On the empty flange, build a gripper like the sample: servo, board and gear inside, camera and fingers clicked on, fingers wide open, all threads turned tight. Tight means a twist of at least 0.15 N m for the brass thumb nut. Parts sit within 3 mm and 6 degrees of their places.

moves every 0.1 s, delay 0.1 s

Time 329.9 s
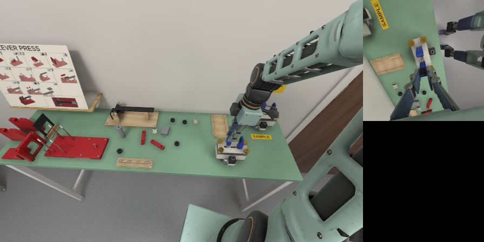C550 R553632340491600500495499400019e555504275

R500504502
R500507501
R500509501501501500500
R500500501500500500500
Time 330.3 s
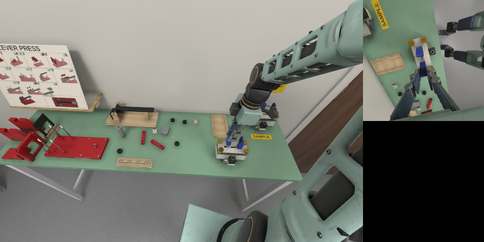C550 R553632340491600500495499400019e555504275

R501500502500500500500
hold
hold
R500500500
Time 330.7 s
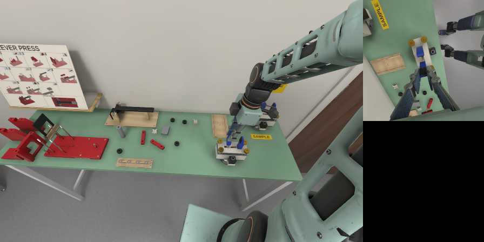C550 R553632340491600500494499400019e555504275

hold
hold
R500502500
R500503500
R500504500
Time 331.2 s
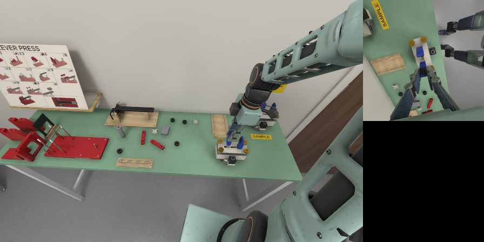C550 R553632340491600500494499400019e555504275

hold
R500503500
R501503500
R501503499
R500503499
R499503499
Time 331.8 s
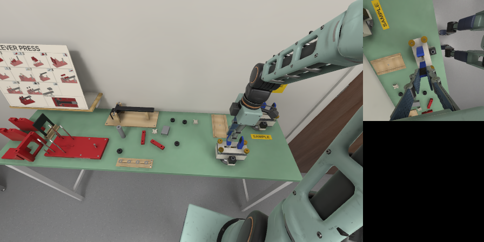C550 R553632340491600500494500400019e555504275

R499503500500500500500
hold
R499503501
R500503501
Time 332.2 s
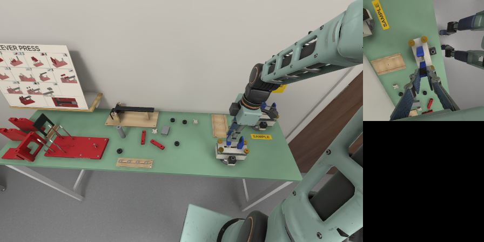C550 R553632340492600500494500400019e555504275

R501503501
hold
R502503500
R502503499
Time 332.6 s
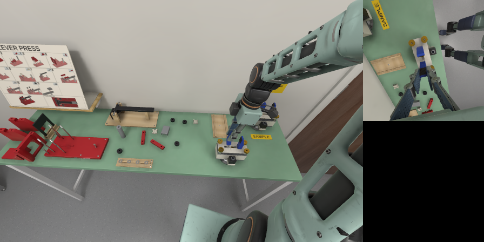C550 R553632340491600500494499400019e555504275

R501503499
R501503498
hold
R500503498
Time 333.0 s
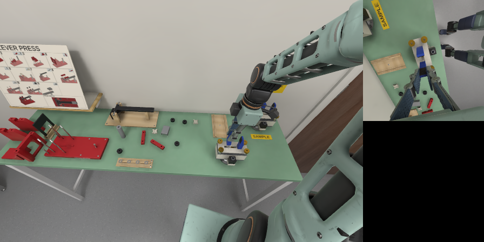C550 R553632340491600501494500400019e555504274

R499503497
hold
R499503498
R498503499
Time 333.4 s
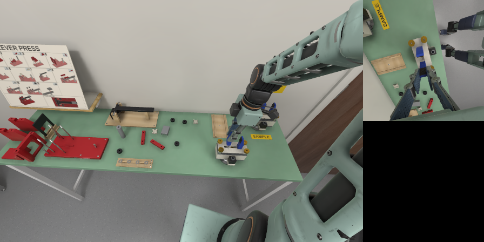C550 R553632340491600501494501400019e555504274

R497503499
hold
R499503500
R499503501
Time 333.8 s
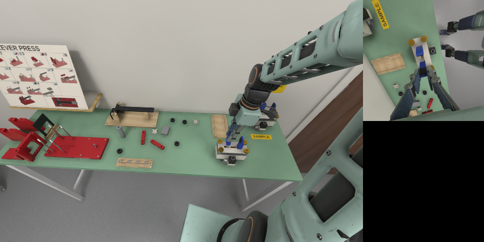C550 R553632340492600501494500400019e555504274

R500503501
R501503501
R501503502
R501503502
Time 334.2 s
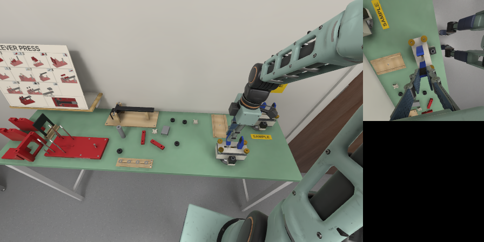C550 R553632340492600500494499400019e555504275

R501503502
R502503502
R500503500
hold
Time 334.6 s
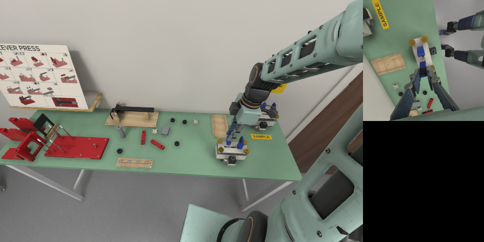C550 R553632341491600500494499400019e555505276

hold
hold
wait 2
R502503500
R503503500
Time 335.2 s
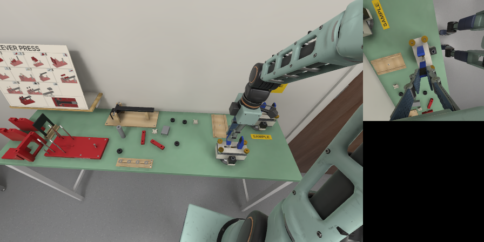C550 R553632341491600500494499400019e555504275

R503503499500501500500
R504503498
hold
R503503497
